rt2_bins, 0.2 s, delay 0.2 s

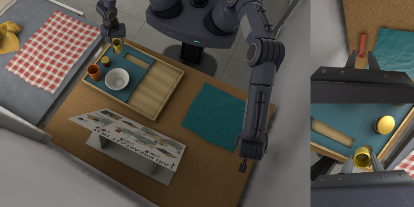R 325 -303 869, 0 0 -100, 41 -91 0, 44. L 559 429 841, -38 20 -90, -11 -98 -17, 30. Base. Camera 879 165 1792, -33 -17 -93, -38 92 -3

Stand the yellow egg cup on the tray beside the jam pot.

0 128 127 125 128 128 128 170 128 128 128 128 128 128 186 128 128 128
